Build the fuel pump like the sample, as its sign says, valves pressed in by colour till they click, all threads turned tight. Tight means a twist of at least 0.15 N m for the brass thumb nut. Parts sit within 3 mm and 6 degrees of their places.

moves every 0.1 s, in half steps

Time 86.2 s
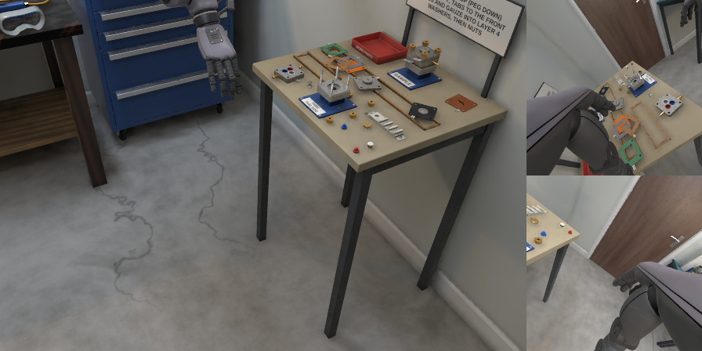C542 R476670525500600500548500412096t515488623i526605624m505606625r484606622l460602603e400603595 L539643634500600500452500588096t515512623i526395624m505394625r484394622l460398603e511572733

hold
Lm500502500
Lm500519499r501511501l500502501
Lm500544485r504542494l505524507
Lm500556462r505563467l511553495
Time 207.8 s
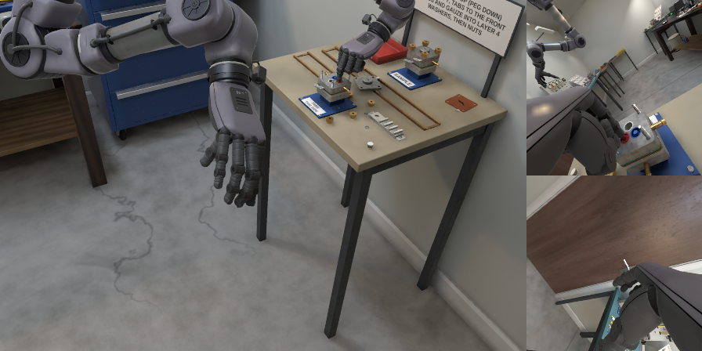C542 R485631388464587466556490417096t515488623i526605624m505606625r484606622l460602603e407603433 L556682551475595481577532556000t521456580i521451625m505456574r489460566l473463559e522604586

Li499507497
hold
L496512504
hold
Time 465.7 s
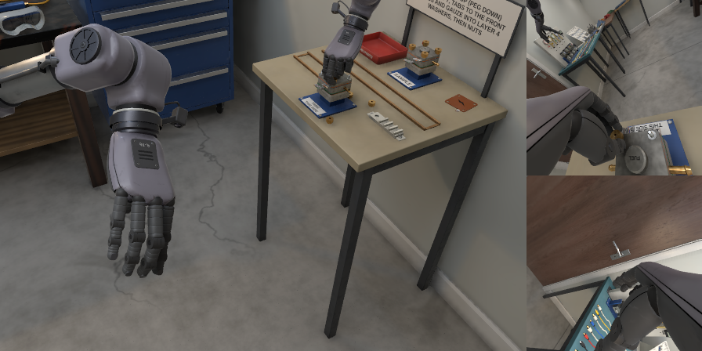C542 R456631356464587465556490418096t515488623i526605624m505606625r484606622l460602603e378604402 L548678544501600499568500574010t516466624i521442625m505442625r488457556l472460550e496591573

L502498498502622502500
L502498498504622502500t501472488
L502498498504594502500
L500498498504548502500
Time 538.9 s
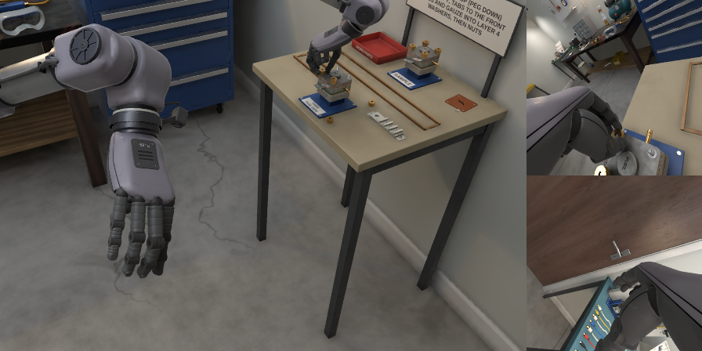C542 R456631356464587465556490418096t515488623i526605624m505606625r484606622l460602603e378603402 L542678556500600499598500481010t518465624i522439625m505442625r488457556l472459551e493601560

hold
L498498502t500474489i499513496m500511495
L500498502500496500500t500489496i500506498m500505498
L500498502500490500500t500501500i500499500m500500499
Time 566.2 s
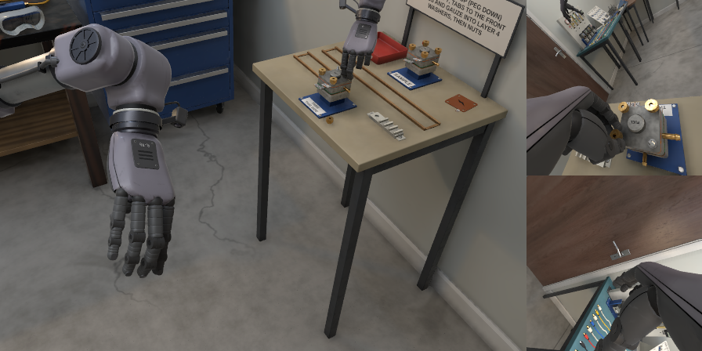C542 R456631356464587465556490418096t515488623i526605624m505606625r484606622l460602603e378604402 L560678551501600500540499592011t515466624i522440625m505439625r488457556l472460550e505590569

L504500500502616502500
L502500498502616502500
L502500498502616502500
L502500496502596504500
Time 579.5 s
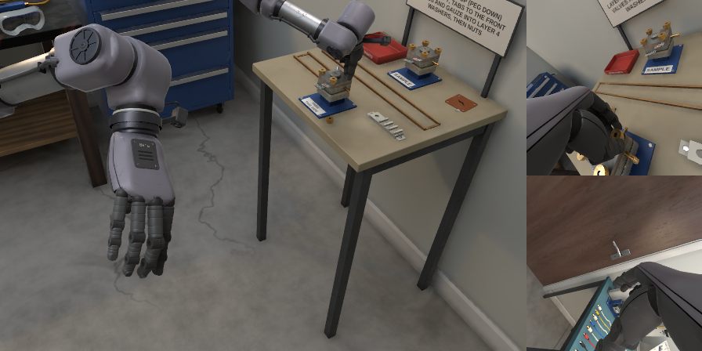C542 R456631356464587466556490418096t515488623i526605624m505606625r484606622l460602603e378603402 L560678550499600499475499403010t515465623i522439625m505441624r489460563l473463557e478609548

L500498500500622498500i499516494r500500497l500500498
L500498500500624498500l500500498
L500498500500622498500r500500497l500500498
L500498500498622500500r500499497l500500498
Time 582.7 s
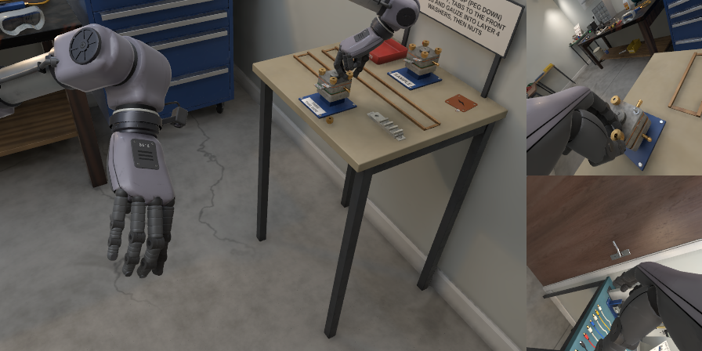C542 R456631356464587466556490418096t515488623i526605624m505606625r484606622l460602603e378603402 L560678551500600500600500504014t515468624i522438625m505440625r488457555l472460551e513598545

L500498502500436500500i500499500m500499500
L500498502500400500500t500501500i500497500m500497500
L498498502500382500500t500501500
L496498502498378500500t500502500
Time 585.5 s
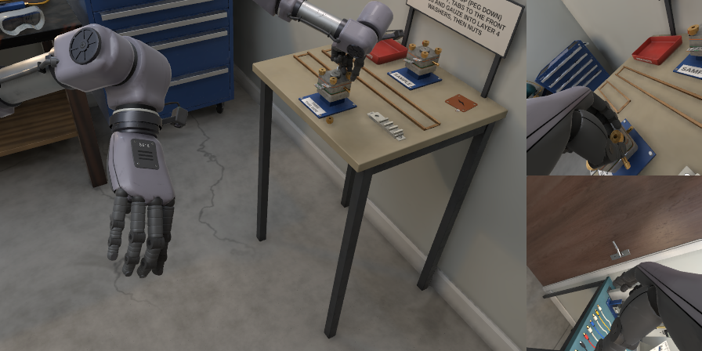C542 R456631356464587465556490418096t515488623i526605624m505606625r484606622l460602603e378603402 L561678551502600500539499408021t515471624i522435625m505436625r489460566l473462559e490609542

L500500502500380504500
L500500502500392504500
L498498500500432502500
L498498500500474502500m500499501
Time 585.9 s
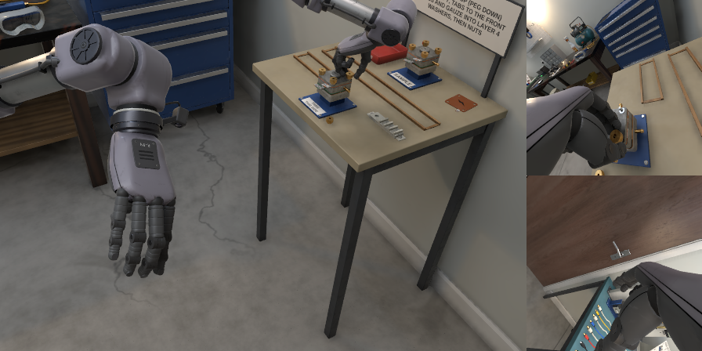C542 R456631356464587466556490418096t515488623i526605624m505606625r484606622l460602603e378603402 L561678551501600501585500448021t515471624i522435625m505436625r489460566l473462559e506603540

hold
hold
L498500498500510500500t500499500i500502500m500502500
L498500496500524500500t500496501i500505500m500506500
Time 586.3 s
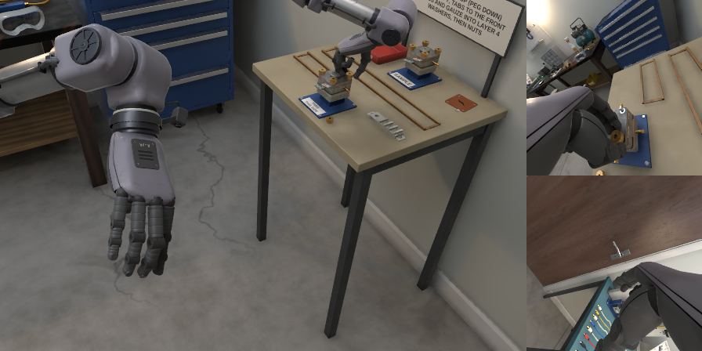C542 R456631356464587466556490418096t515488623i526605624m505606625r484606622l460602603e378603402 L561678551500600501583500445020t515471624i522436625m505436626r489460566l473462559e506603540

L498502496498560500500
L500502498498596500500t500496500i499506500m500506500
L498502498500616500500t500494499i500501499m500501499
L500502498500622498500t501492497i500504498m500504498r500500499
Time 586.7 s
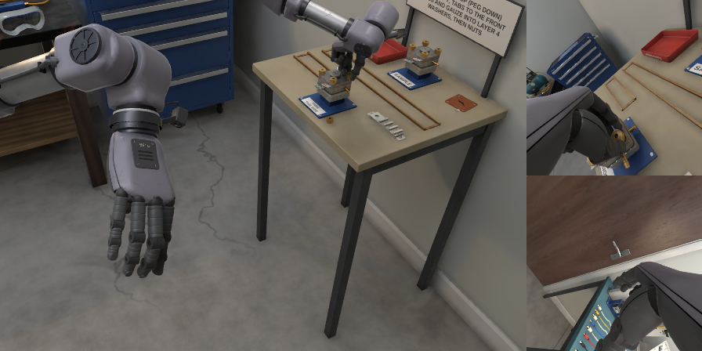C542 R456631356464587466556490418096t515488623i526605624m505606625r484606622l460602603e378603402 L560678550499600500529500404013t515468625i522439626m505440626r489460566l473462559e493608541

L500502498500620498500t502481493i499510496m500509495r500500497l500500498
L500500498500622498500t503472488i499516494m500515493
L500500498500622498500t503470487i499517494m500515493r500500497l500500497
L500500500500622498500r500500497
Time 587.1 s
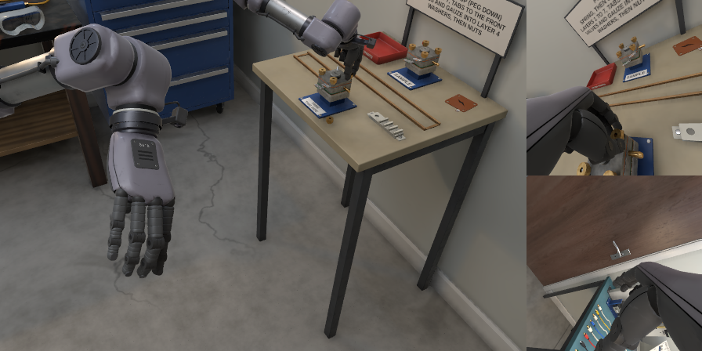C542 R456631356464587466556490418096t515488623i526605624m505606625r484606622l460602603e378603401 L560678550499600500455500411010t515465624i522440625m505442625r489460563l473462557e474608552

L500500498500620498500l500500498
L500500498498620498500r500500497l500500498
L500500498498622500500r500500497l500500498
L500500498498616500500
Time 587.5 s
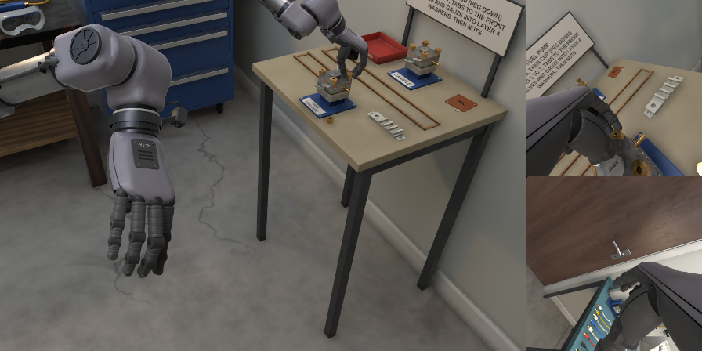C542 R456631357464587466556490418096t515488623i526605624m505606625r484606622l460602603e378603401 L560678550499600501401499489010t514466624i522440625m505441625r489459559l473462554e466598571

L500498498496602500500r500499497l500499498
L500498498498580500500
L500500498498570500500
L500500498498568500500t505470487i499515494r500499499l500499498
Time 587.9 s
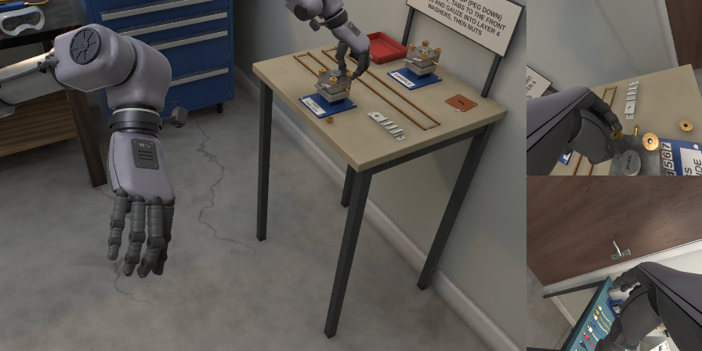C542 R456631356464587466556490418096t515488623i526605624m505606625r484606622l460602603e378603401 L560678550500600500411500546010t514466624i522441625m505442625r488458557l473461553e472588583

L500500500500568500500
L500500500500566500500
L500500498500568502500
L498500498500574502500
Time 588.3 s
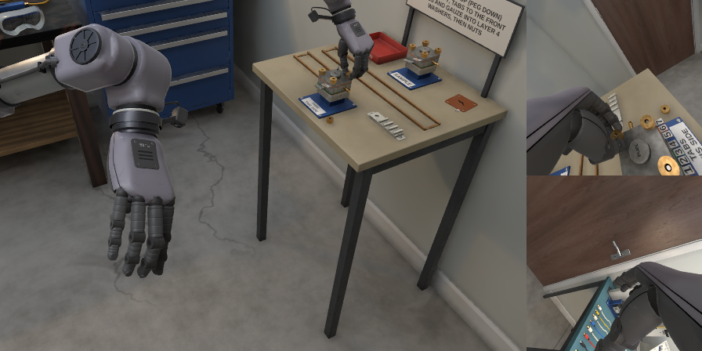C542 R456631356464587466556490418096t515488623i526605624m505606625r484606622l460602603e378603402 L560678551501600501443500582010t515466624i522441625m505442625r488458556l472460551e484581587

L500500498500582502500
L500500498498590502500
L500500498498604502500
L500500498500614502500
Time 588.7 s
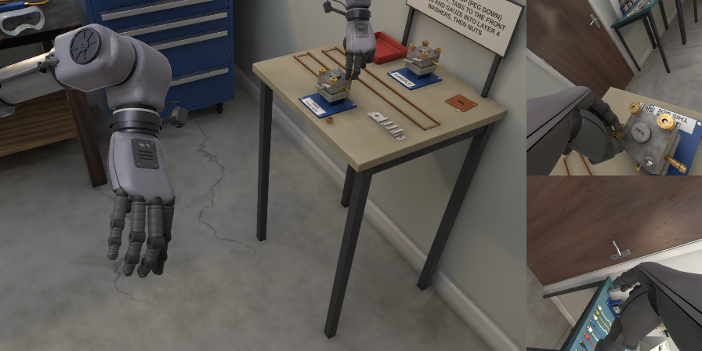C542 R456631356464587465556490418096t515488623i526605624m505606625r484606622l460602603e378603402 L560678551502600500509500600010t515466624i522440625m505442625r488458556l472460551e496584580

L500500498502620502500
L500500498502622504500
L500500498502622504500
L500500498502620504500
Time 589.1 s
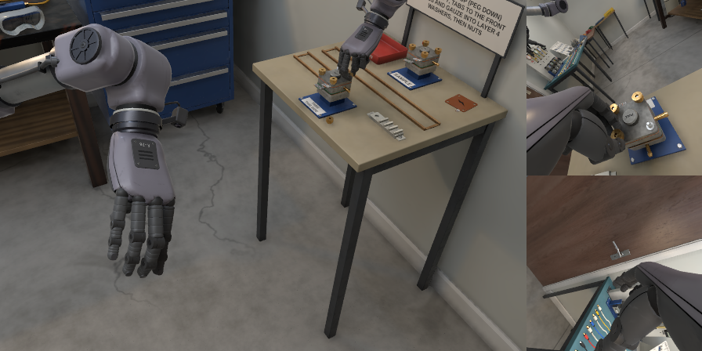C542 R456631356464587465556490418096t515488623i526605624m505606625r484606622l460602603e378604402 L561678551502600499581499558010t515466624i522440625m505442625r488458556l472460551e510593560

L498500498504624502500
L498498498504612502500
L498498498504568504500
hold
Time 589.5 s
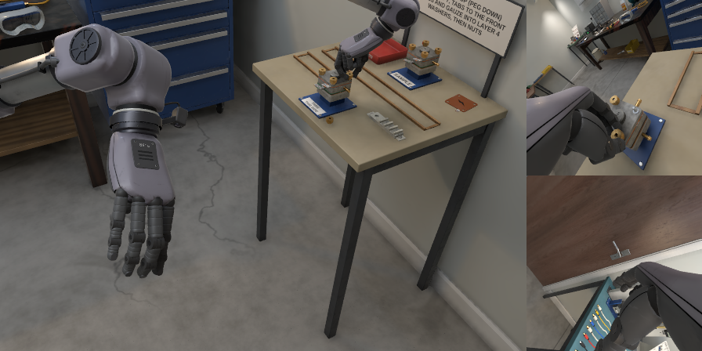C542 R456631356464587465556490418096t515488623i526605624m505606625r484606622l460602603e378604402 L561678551500600499600500498010t516466624i522440625m505442625r488458556l472460551e513598545

hold
hold
L498500500t501481493i499510497m500508497l500499500
L500498502500496500500t500494498i500503499m500502499l500499500
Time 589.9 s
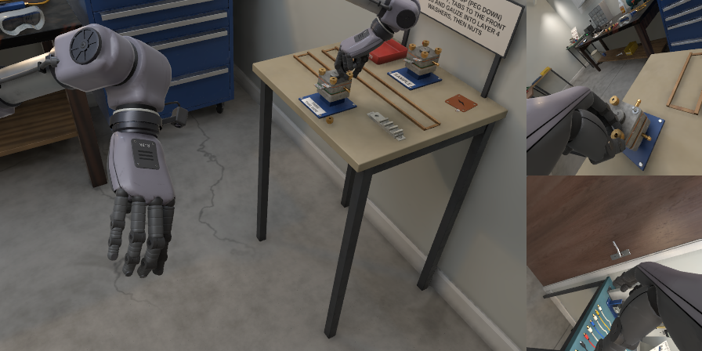C542 R456631356464587466556490418096t515488623i526605624m505606625r484606622l460602603e378603402 L561678551500600500600500498010t515466624i522440625m505442625r488458556l472460551e513598544

L500498502500488500500t500501500i500499500m500499500l500501500
L498498502500476500500l500501500
L500498502502444500500i500499500
L498498502500408500500t501500500i500499500m500500499
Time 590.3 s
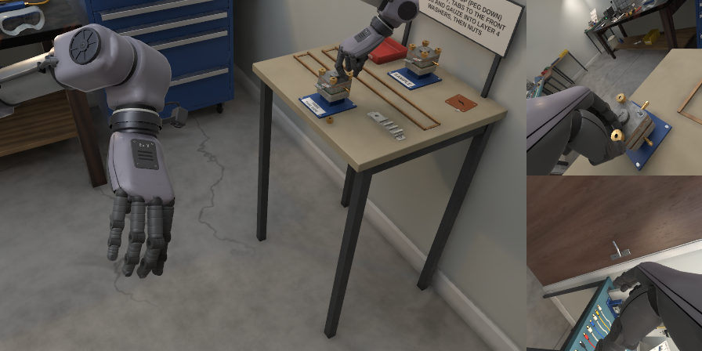C542 R456631356464587466556490418096t515488623i526605624m505606625r484606622l460602603e378603401 L560678551500600501596500528015t515469625i522438625m505440625r488458556l472461551e514596548

L498498502500390500500t501502500i500497500m500497500
L498498502500382500500t501503499i500496499m500496499
L498498500498382500500i500498499
L500498500498384498500i500501500
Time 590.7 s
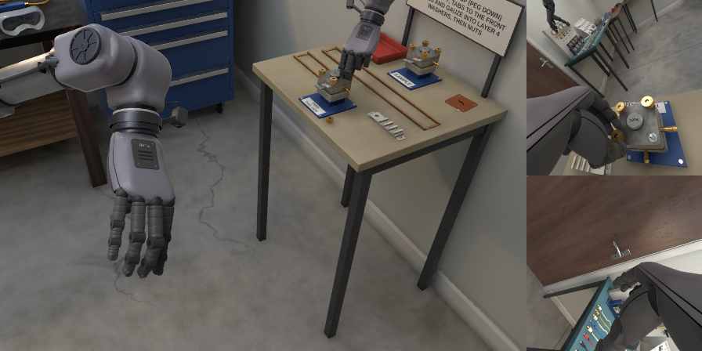C542 R456631356464587466556490418096t515488623i526605624m505606625r484606622l460602603e378603401 L560678551500600501553499585020t516471624i522435625m505437625r488458556l472461551e506591566

L498498500498384498500t499500500i500501500m500499500r500501504l500501503
L498500498496386498500i500501501m500499501r500502506l500501504
L498500498496396498500r500502507l500501505
L498500498498404498500r500501505l500501505
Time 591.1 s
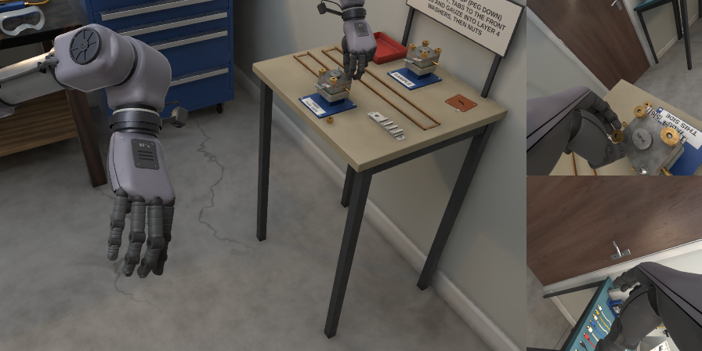C542 R456631356464587466556490418096t515488623i526605624m505606625r484606622l460602603e378603401 L560678551499600501475499597021t515471624i522436626m505435625r489460562l473462555e493581584

L498500498500414498500r500500504l500501504
L500500496500422498500
L500500496498432498500
L502500496500432498500l500500501
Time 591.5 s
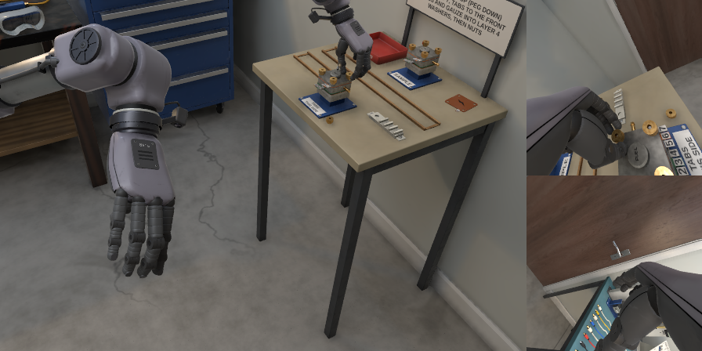C542 R456631356464587466556490418096t515488623i526605624m505606625r484606622l460602603e378603402 L560678551498600500423499564020t515471624i522436626m505435625r489460566l473463559e481582587

L500500498500432498500
L500500496500432496500
L500500498502432496500t500500501
L500502496502420498500
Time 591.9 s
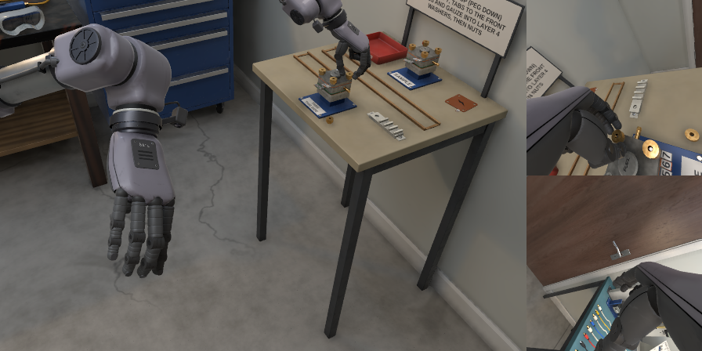C542 R456631356464587466556490418096t515488623i526605624m505606625r484606622l460602603e378603402 L560678550499600500402499519020t515471624i522436626m505435625r489460566l473463559e470590581

L502502498502400498500
L504500498502388498500
L504500500502386498500i500499500
L502500500502382500500
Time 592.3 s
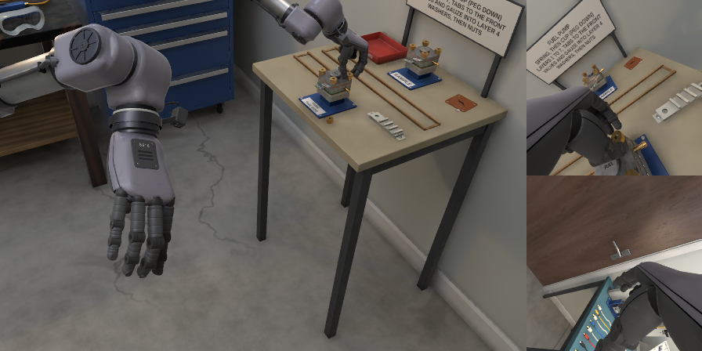C542 R456631356464587465556490418096t515488623i526605624m505606625r484606622l460602603e378603402 L561678550500600499418500442021t515471625i522436626m505435625r489460566l473463560e467601566

L502500500502382500500
L502500500502384500500
L502500500502386502500
L500500500500386502500
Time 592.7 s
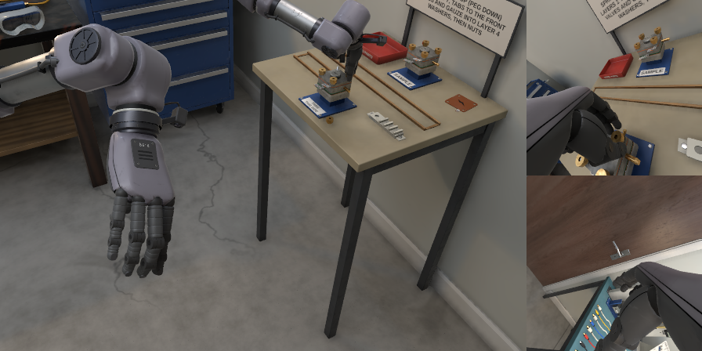C542 R456631356464587465556490418096t515488623i526605624m505606625r484606622l460602603e378603402 L561678551501600499488499401021t515471625i522435626m505435625r489460566l473463560e478609549

L502500500500384502500
L500500502502384502500
L500500500500384504500
L500498500500416504500
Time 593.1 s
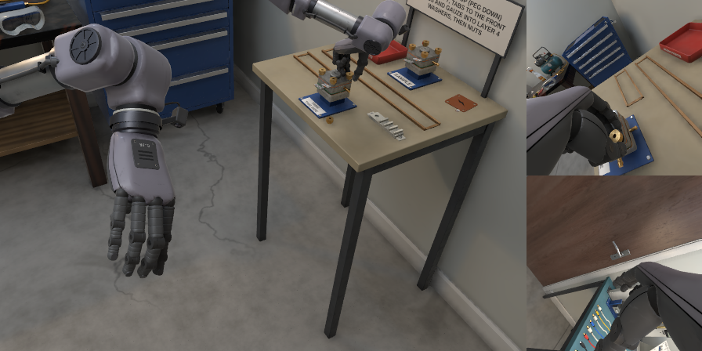C542 R456631356464587465556490418096t515488623i526605624m505606625r484606622l460602603e378603402 L561678551502600500558499418021t515471625i522435626m505436625r489460566l473463560e497607540

L498498500500458504500
hold
hold
L498502498500502500500t500498500i500502500m500499501
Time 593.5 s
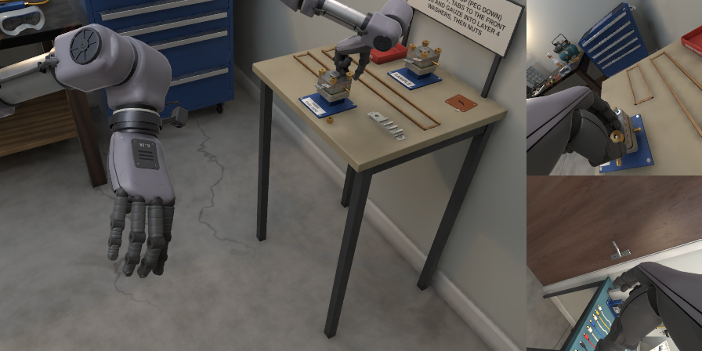C542 R456631356464587466556490418096t515488623i526605624m505606625r484606622l460602603e378603402 L561678551500600500572500430020t515471625i522435626m505437625r489460566l473463560e502605539

L498502498500508500500t500495500i500505500m500503501
L498502498500522500500t500494500i499506500m500504501
L498502498498558500500t500494499i499507499m500505500
L498502498498594500500t500497499i500502499m500501499
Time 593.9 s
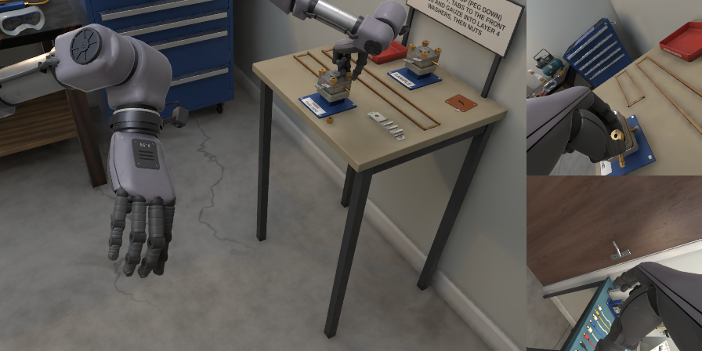C542 R456631356464587466556490418096t515488623i526605624m505606625r484606622l460602603e378603402 L561678551500600500549500413013t515467625i522440626m505439626r489460566l473463560e498607540

L498502498500614500500t501486495i499507497m500506496r500500499l500500499
L498502498500614498500t502475490i499512495m500511494r500500497l500500497
L498500498500614498500t503468486i499517494m500515493
L498500498500618498500r500500497
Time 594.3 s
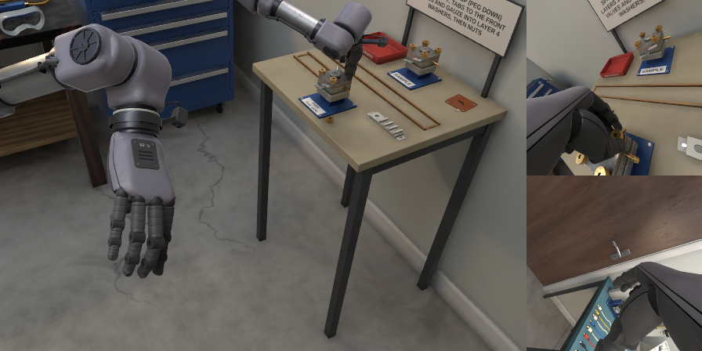C542 R456631356464587466556490418096t515488623i526605624m505606625r484606622l460602603e378603402 L561678550500600500468500405010t515465624i522440625m505439625r489460563l473463557e479609548

L498500500500618498500t503471487r500500497l500500498
L498500500500616500500l500500498
L498500500500618500500r500500497l500500498
L498500500498616498500r500499497l500500498
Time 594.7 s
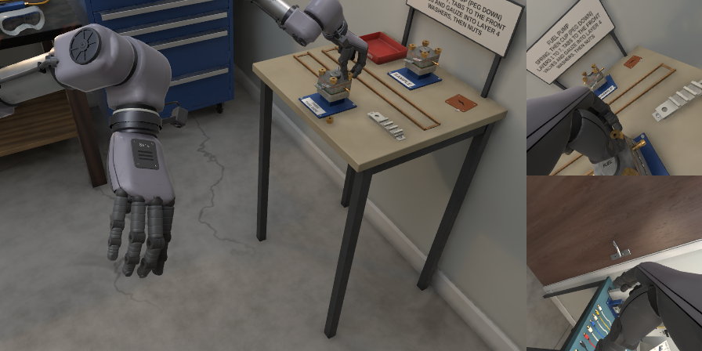C542 R456631356464587466556490418096t515488623i526605624m505606625r484606622l460602603e378603401 L560678550499600501408500461010t515465624i522441626m505440625r489460560l473463555e467602565

L498500500498608498500
L498500500498600500500r500499498l500499498
L500500500498590500500
L500498500498580500500r500499498l500499498
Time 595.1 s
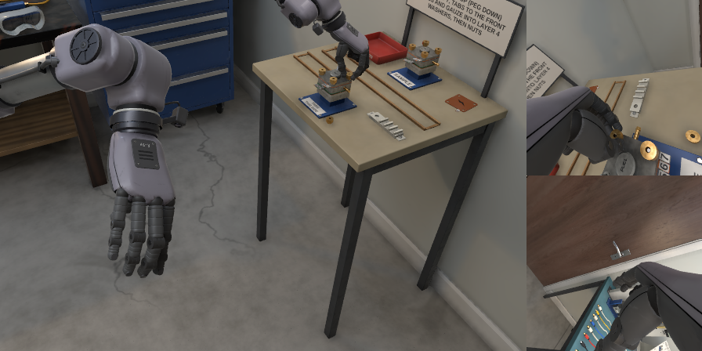C542 R456631356464587466556490418096t515488623i526605624m505606625r484606622l460602603e378603401 L560678550500600500404500529010t514465624i522441625m505440625r488458557l473462553e469591579

L500500500498572500500
L500500502500568500500
L500500500500566500500t504470487l500499499
L500500500500566502500
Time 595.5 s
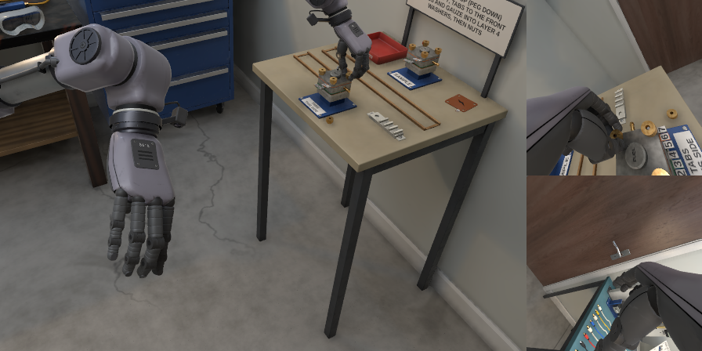C542 R456631356464587466556490418096t515488623i526605624m505606625r484606622l460602603e378603402 L560678550500600500429500571010t514465624i522441625m505440625r488458556l473461551e479583586

L500500500500568502500
L500500500500578502500
L502500500500590502500
L502500500498602502500
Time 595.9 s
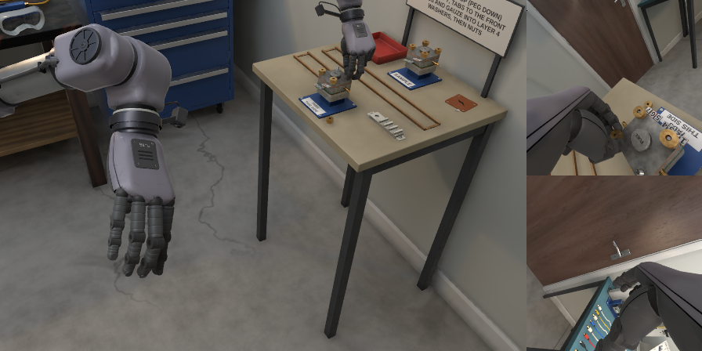C542 R456631356464587465556490418096t515488623i526605624m505606625r484606622l460602603e378603402 L560678551501600501480499598010t515465624i522441626m505440625r488458556l472461551e492581585

L502500498498610502500
L502500498500616502500
L502500498502616502500
L500500498502618502500
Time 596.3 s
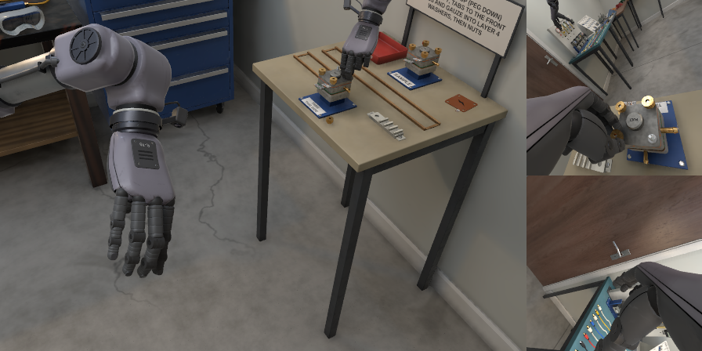C542 R456631356464587465556490418096t515488623i526605624m505606625r484606622l460602603e378604402 L560678551501600500559500581010t515465624i522441626m505440625r488458556l472461551e506590568

L500500498502618502500
L500500496502616502500
L500500496504618502500
L500500496504596504500
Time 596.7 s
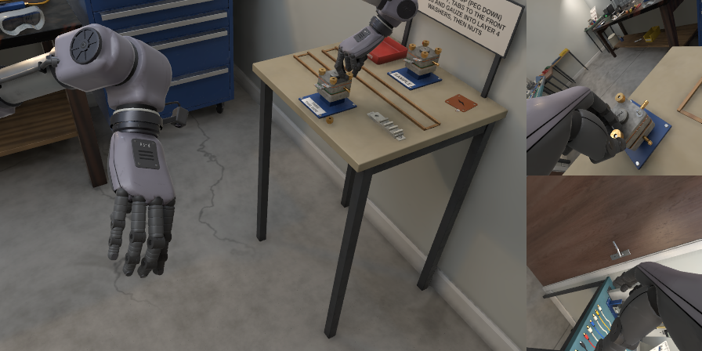C542 R456631356464587465556490418096t515488623i526605624m505606625r484606622l460602603e378604402 L560678551501600499599499512010t517466624i522441626m505441625r488458556l472461551e513596549

L500498496504552504500
hold
Lt499470486i499516493m500512494r500499500l500499500
hold
Lt499483494i499509497m500507497
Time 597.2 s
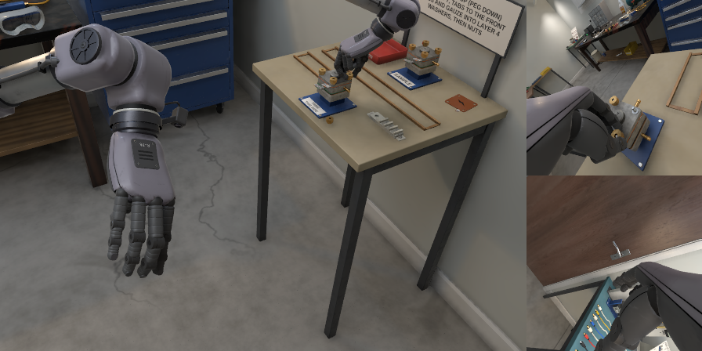C542 R456631356464587466556490418096t515488623i526605624m505606625r484606622l460602603e378603402 L561678551500600500600500498010t518465624i522440625m505441625r488457556l472460551e513598544

L498500498500500500500t500498500i500501500m500501500r500501500l500501500
Lt500501500i500499500m500499500
hold
Lt499500500i500499500m500499500
Lt499500500m500499500
Lt499504500i500496500m500495500
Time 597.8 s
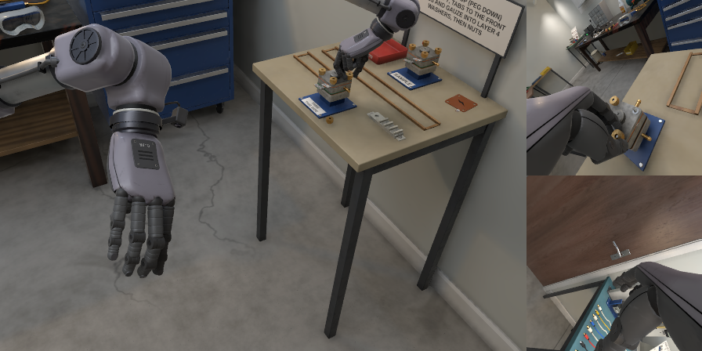C542 R456631356464587466556490418096t515488623i526605624m505606625r484606622l460602603e378603402 L560678551500600500600500498015t519469625i522438626m505440625r488458556l472461551e513598544

Lt498504499m500495500r500501504l500501504
Lt497504499r500502506l500501506
Lt497501499m500499500r500502508l500501506
Lt498499500i500498500l500501505
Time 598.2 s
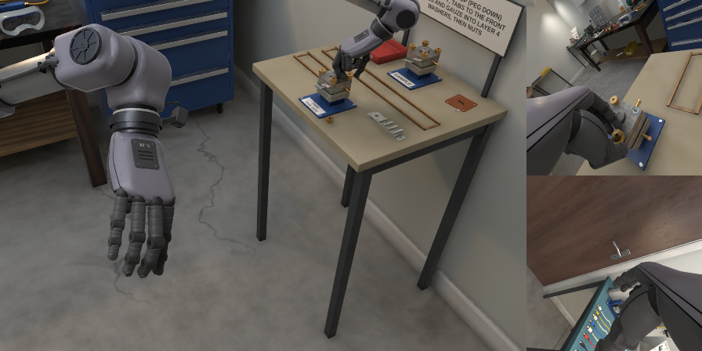C542 R456631356464587466556490418096t515488623i526605624m505606625r484606622l460602603e378603402 L560678550500600500600500498022t516473624i522436625m505435625r489460562l473462556e513598544

Lr500500504
L500496500i500497500
L500488500l500500501
L500480502r500500501
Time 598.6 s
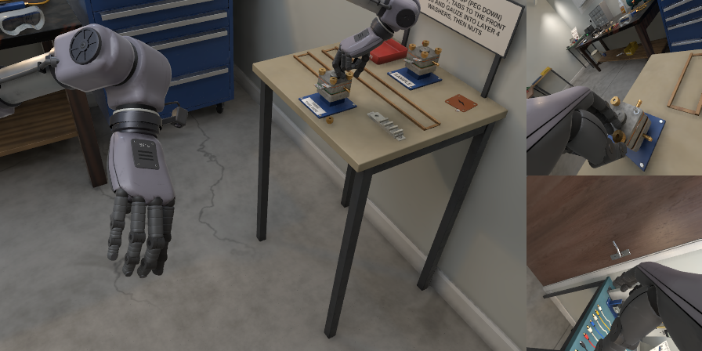C542 R456631356464587466556490418096t515488623i526605624m505606625r484606622l460602603e378603402 L560677550500600500600500498022t515471624i522434625m505435625r489460565l473463559e512598545

L500476502i500501500
L500480500
L500490498
hold
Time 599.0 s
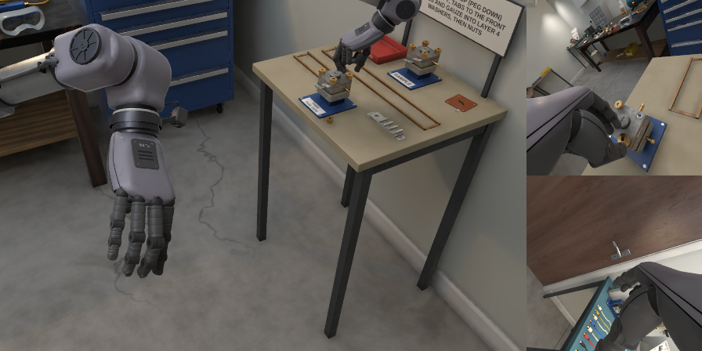C542 R456631356464587466556490418096t515488623i526605624m505606625r484606622l460602603e378603402 L560673550500600500600500498022t515471624i522435625m505435625r489460566l473463559e511598548

hold
L498490496500490500500t500502500i500499500m500499500
L495482490500478500500
L493478485500460500500t500501500
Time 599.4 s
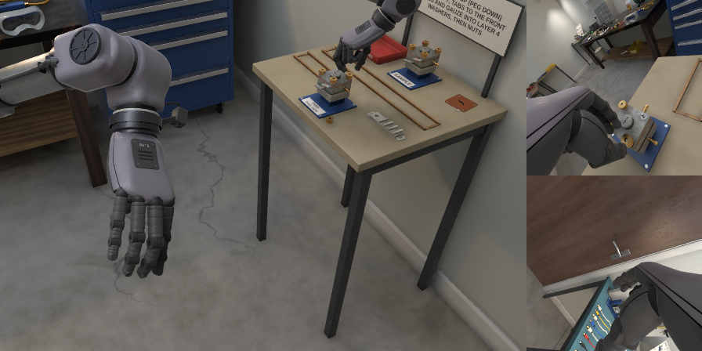C542 R456631356464587466556490418096t515488623i526605624m505606625r484606622l460602603e378603402 L560671549500600500600500506023t515472624i522434625m505434625r489460566l473463559e510597551

L490482475500442500500
L486488471500430500500
L485494467498424500500
L485498467498424500500
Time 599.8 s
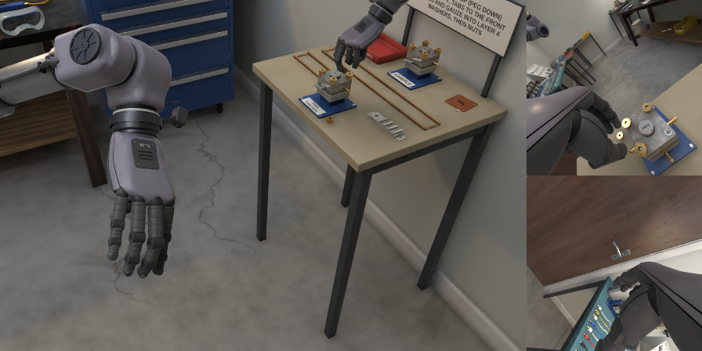C542 R456631356464587466556490418096t515488623i526605624m505606625r484606622l460602603e378603401 L557669544500600501587499550024t515473624i522434625m505434625r489460566l473463559e506594562

L485500465498420500500
L485502467498422500500
L485502467498422500500
L485506467498424498500
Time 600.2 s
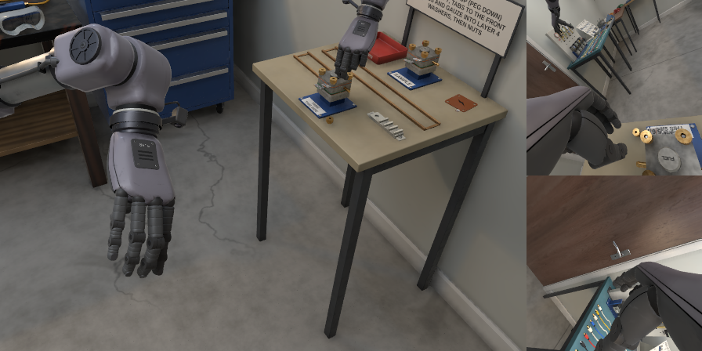C542 R456631356464587466556490418096t515488623i526605624m505606625r484606622l460602603e378603401 L554669537499600501547499588024t515473624i522434625m505434625r489460566l473463559e498588575

L485516469498430498500
L488534473498438498500
L492550477498446498500
L492568481498456498500
